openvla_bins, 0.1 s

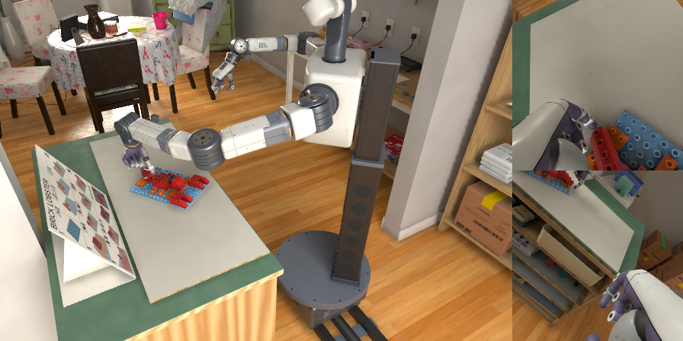R -152 -362 1811, 1 81 58, -83 33 -45, 21, tips 17 22 107, 17 72 108, 6 44 74, -10 40 66, -21 39 60. L -403 -2 1442, 35 85 40, 63 10 -77, 53, tips 15 -1 124, 15 -93 125, 6 -44 75, -10 -40 66, -22 -39 60. Base. Camera 888, -1 -81 -58

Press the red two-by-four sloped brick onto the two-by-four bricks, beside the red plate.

128 128 128 128 128 128 57 128 128 128 128 128 128 128 128 128 128 128 128 128 128 128 128 128 128 128 128 128 123 128 123 127 128 132 128 128 128 128 128 128 128 128 128 128 128 128 128
